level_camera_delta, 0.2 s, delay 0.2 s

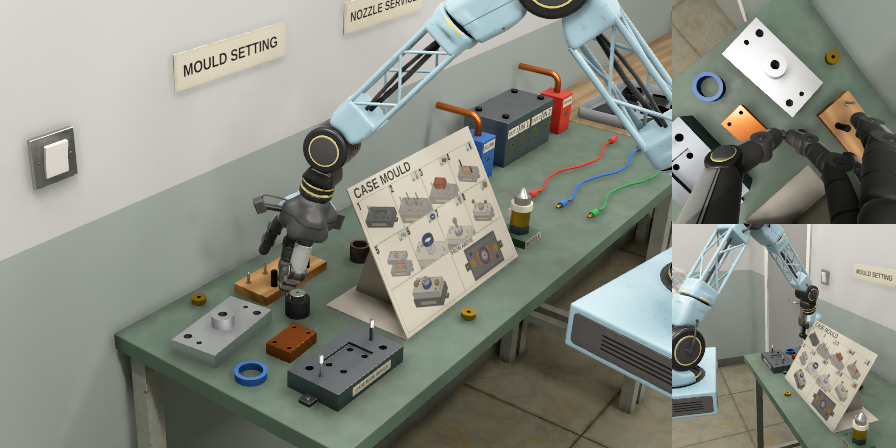R -71 910 1586, -29 96 3, -15 -8 99, 1, tips 0 -14 176, 30 95 176, 0 11 178, -30 95 176. Base. Camera 1023, 1 45 89, 100 -2 0

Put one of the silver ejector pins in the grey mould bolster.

R587505418500474502499t500506498i500500500m500490496r500500500 B500500500
